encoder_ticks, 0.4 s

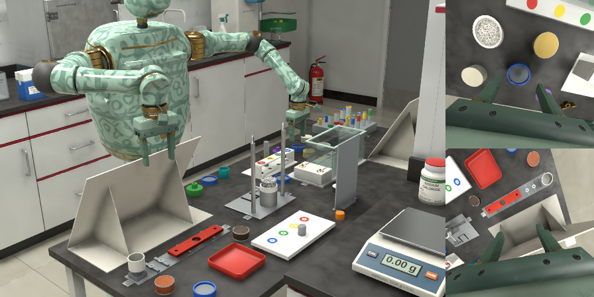R joints 109 57 -103 94 130 -105 84, 501 -342 278, 0 0 -100, -25 -97 0, 67. L joints 91 84 -121 89 107 -62 23, 355 555 62, 1 0 -100, 0 -100 0, 71. Torso joints 341. Base. Camera 1520 -1208 794, -63 69 -35, 75 66 -3
3291,2701,878,3123,3524,850,3004,67,3085,3001,676,3064,3262,1337,2305,71,341,0,0,2048

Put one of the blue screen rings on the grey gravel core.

3291,2702,878,3123,3524,850,3004,67,3011,2939,661,2989,3274,1440,2250,71,341,0,0,2048
